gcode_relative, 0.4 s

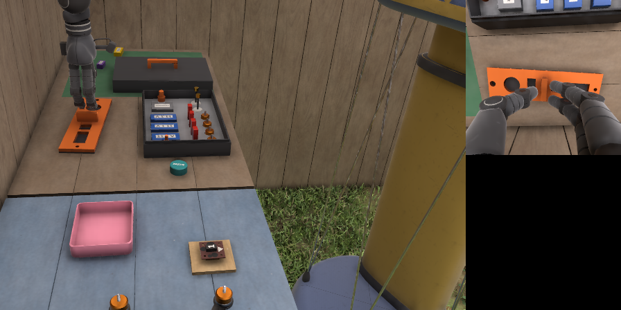R 753 -518 881, -4 0 -100, 46 89 -2, 20, tips 0 -22 176, 15 21 179, -15 20 178. Base. Camera 1038 614 1412, -48 -71 -52, -85 52 7

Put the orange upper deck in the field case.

G91 G1 X5.3 Y-2.3 Z-13.0 A0.0 B-0.4 C0.3 S19.8
